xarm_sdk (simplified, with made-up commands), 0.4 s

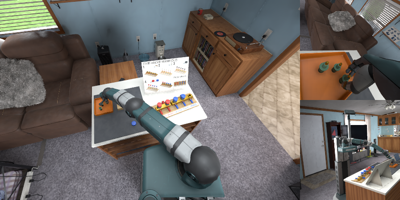R 590 552 869, 0 0 -100, 71 71 0, 25, tips 15 27 124, 24 68 125, 7 67 125. Base. Head 0 56. Camera 11 173 1746, 56 0 -83, 0 -100 0
arm.set_servo_cartesian([590.2, 552.4, 868.8, 179.8, 0.0, 135.1])
arm.set_gripper_position(222)
arm.move_thumb(15.2, 27.3, 124.1)
arm.move_index(23.9, 67.8, 125.0)
arm.move_middle(6.6, 67.1, 125.4)
base.move(0.0, 0.0, 0.0)
head.move(0.0, 56.1)

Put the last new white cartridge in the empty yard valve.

arm.set_servo_cartesian([590.1, 552.4, 874.3, 179.8, 0.0, 135.0])
arm.set_gripper_position(230)
arm.move_thumb(14.9, 26.0, 124.1)
arm.move_index(23.9, 66.9, 125.0)
arm.move_middle(6.6, 67.3, 125.3)
head.move(-0.2, 56.1)
